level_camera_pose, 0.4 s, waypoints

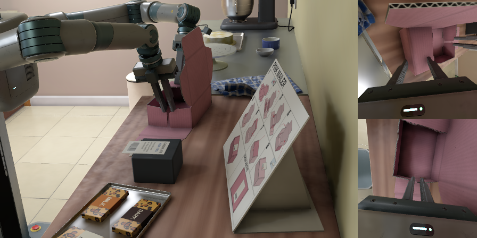R -67 544 1432, 21 96 21, 94 -14 -32, 18. L -25 538 1657, -16 87 -46, -29 -49 -82, 66. Base. Camera 619, -2 38 93, 100 6 0
R483636608521596521594486468018 L494635664484587454471451418066 B500500500

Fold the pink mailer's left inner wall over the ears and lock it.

R482639608519596521594488469021 L493640662501598482467483407053
